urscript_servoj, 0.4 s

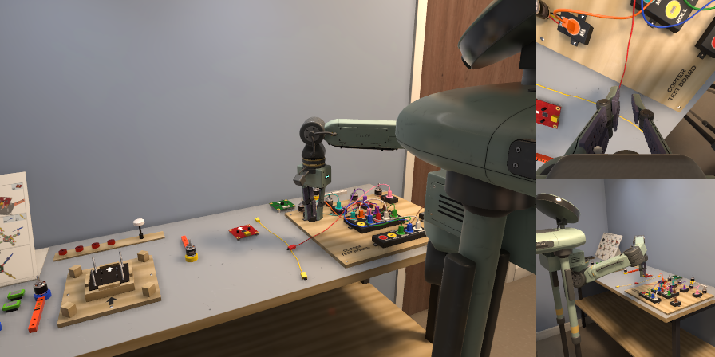R joints 52 110 -82 105 -71 93 -62, 700 24 100, 2 -3 -100, -90 -45 -1, 19. Torso joints 592. Base. Camera -170 516 539, 88 -35 -31, -39 -92 -5
servoj([0.9058, 1.9123, -1.4250, 1.8300, -1.2360, 1.6286, -1.0766])
rq_move(214)
set_torso([0.592])
set_base([0.000, 0.000, 0.0000])

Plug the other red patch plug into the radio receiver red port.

servoj([0.7894, 1.8885, -1.5188, 1.8292, -1.2498, 1.5403, -0.7346])
set_base([0.000, 0.000, 0.0002])
